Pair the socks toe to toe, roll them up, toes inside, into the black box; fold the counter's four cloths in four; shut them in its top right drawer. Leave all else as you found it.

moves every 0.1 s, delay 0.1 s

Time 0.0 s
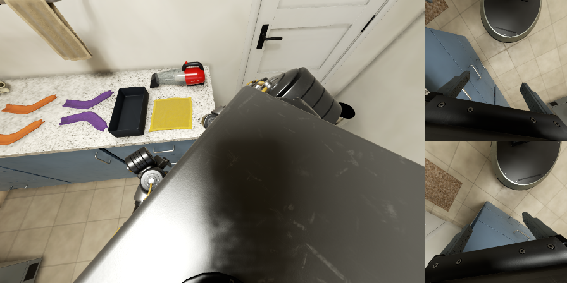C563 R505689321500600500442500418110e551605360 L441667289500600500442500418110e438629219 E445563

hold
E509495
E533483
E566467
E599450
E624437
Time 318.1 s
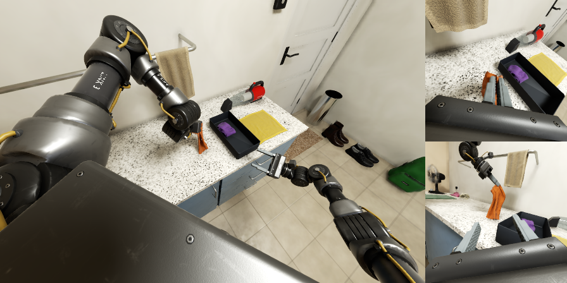C552 R553646340409491542542462583069e607615257 L481620375519559579597500477006e443532353 E525552

R500481500e500478501 L500481500e500481500
R500479500e500478500 L500480500e500479500
R500478500e500479500 L500478500e500478500
R500478500e500480500 L500478499e500479500
R499480500e499480500 L500480499e499481500
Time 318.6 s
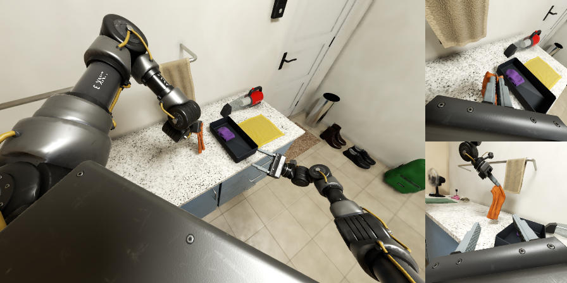C552 R554645340409491542542462583069e607615257 L481620375519559579597500477006e443532353 E525552

R500485500e499479503 L500485500e499484501
R500491500e498481505 L500491500e499490501
L500497500
hold
hold
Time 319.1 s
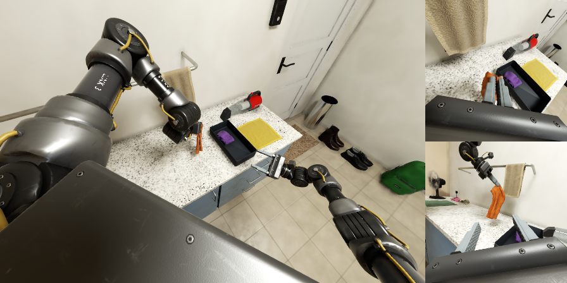C552 R553647340409491542542462583069e607615258 L481622374519559579597500477006e443534354 E525552

hold
hold
hold
hold
hold
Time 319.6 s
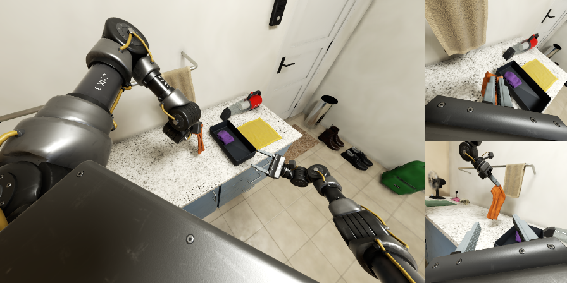C552 R553647340409491541542462583069e607615258 L481622375519559579597500477006e443534354 E525552

hold
hold
L496500496498497499500
L492502493495494497500
L490502491494493496500
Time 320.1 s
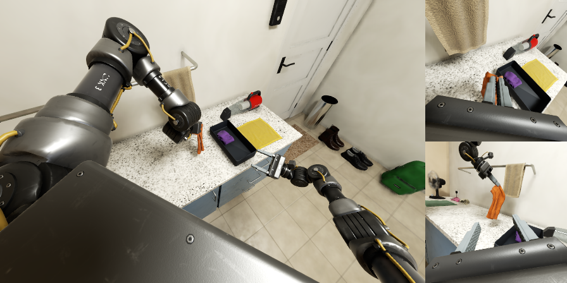C552 R553647340409491542542462583069e607615258 L480622374518559578598499479006e444533354 E525552

L489503490494492496500
L488503490494491497500
L489503490493491496500
L489503489493491496500
L488503488493490495500
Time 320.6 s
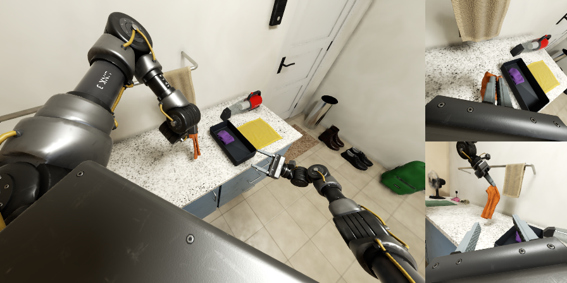C552 R553647340409491542542462583069e607615258 L475624369511567573599490494006e445531353 E525552

L487503488492490495500
L486503488491489495500
L486504486491489495500
L486504486491488494500
L486504486491488494500
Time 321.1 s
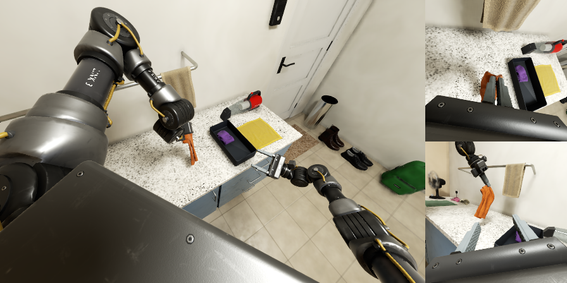C552 R553647340409491541542462583069e607615258 L468626362505576564597482515006e438529353 E525552

L486504485491488494500e476495496
L485504484491488494500
L485503484490488494500
L486503484490488494500e464504493
L485504485490487494500e462511492
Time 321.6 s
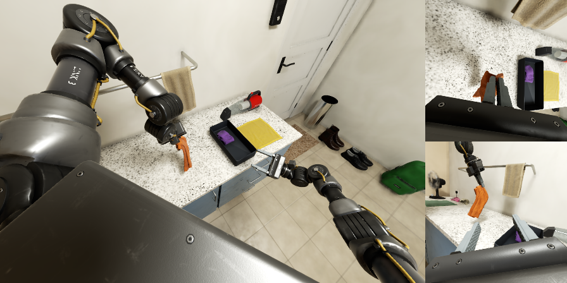C552 R553647340409491541542462583069e607615258 L460628354501586551589476539005e425527350 E525552

L485504486491487494500e463508490
L486504486492488494500
L488503486492489494500e466507487
L489502486491489495500e464512486
L488502486492490495500
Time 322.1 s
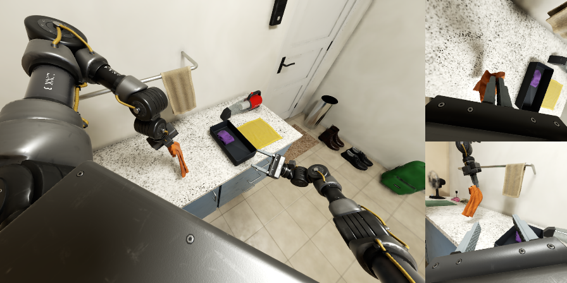C552 R553647340409491542542462583069e607615258 L452630346501594535572475564005e403533343 E525552

L488503487493490495500
L489503489493490495500
L491502490493491496500
L492502490493492496500
L492502489493492496500e476512484
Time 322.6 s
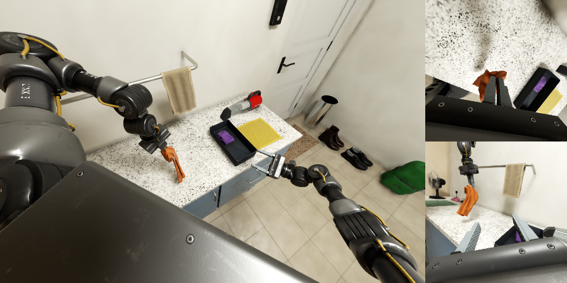C552 R554647340409491541542462583069e607615258 L447631340504597524559478578005e392536337 E525552

L491502490494492496500
L491502491495493496500
L495501494497496498500
hold
hold
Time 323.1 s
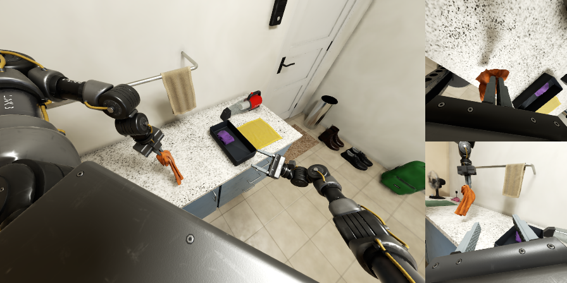C552 R554647340409491542542462583069e607615258 L443632336508598515548483586005e382541329 E525552

hold
hold
hold
L498500500
hold
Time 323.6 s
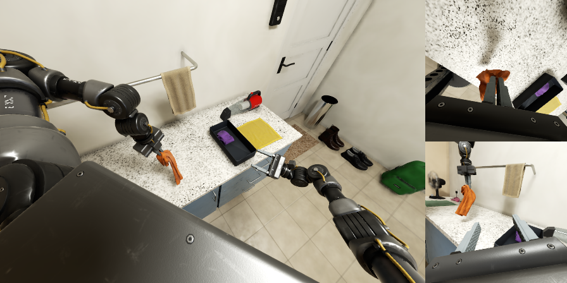C552 R553647340409491542542462583069e607615258 L443632335508599515548483586005e382541330 E525552

hold
L500499500
hold
hold
L500500500
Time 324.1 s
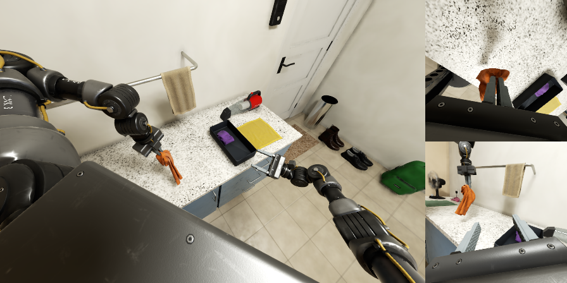C552 R553647340409491542542462583069e607615258 L443632336508599515548483586005e381541329 E525552

hold
hold
hold
hold
hold
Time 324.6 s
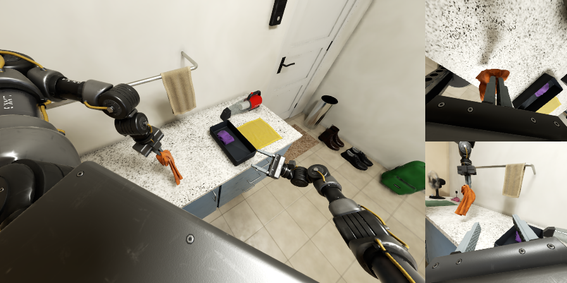C552 R553647340409491542542462583069e607615258 L443632336508599515548483586005e381541329 E525552

L501506502500501500500
L503512504500503499500
L503516506499503499500e499515501
L503516506499503499500
L504515506500503499500
